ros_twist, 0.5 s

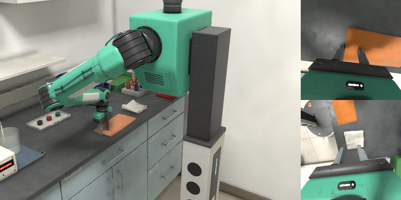R 468 -362 212, 0 24 -97, 100 0 0, 42. L 449 -14 14, 0 -3 -100, 4 -100 3, 45. Base. Camera -547 1127 832, 48 -78 -39, -85 -53 1

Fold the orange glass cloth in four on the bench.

right_twist: {linear: {x: 0.000, y: 0.000, z: 0.000}, angular: {x: 0.00, y: 0.00, z: 0.00}}
right_gripper: {position: 0.042}
left_twist: {linear: {x: 0.000, y: -0.005, z: -0.003}, angular: {x: 0.00, y: 0.00, z: 0.00}}
left_gripper: {position: 0.036}
cmd_vel: {linear: {x: 0.000, y: 0.000}, angular: {z: 0.000}}
